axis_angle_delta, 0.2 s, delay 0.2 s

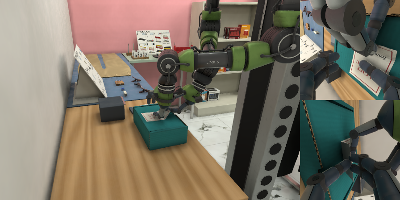R 366 16 103, 91 9 -41, 41 3 91, 0, tips 0 -6 144, 12 6 146, -12 7 146. L 420 4 106, 14 -69 -71, -12 70 -71, 37, tips 0 26 145, 12 -28 147, -12 -28 146. Base. Camera 610 748 464, -21 -90 -39, -97 23 0

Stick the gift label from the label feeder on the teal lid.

right position: -0.2 0.0 0.2; rotation: -0.20 0.96 -0.20 2.4; gripper: 0.0; thumb: 0.0 -0.2 0.0; index: 0.0 0.2 0.0; middle: 0.0 0.2 0.0
left position: -0.3 0.0 -0.7; rotation: -0.17 0.97 -0.17 0.5; gripper: 5.4; thumb: 0.0 1.6 0.2; index: 0.0 0.0 0.0; middle: 0.0 0.0 0.0
base: 0.0 0.0 0.0
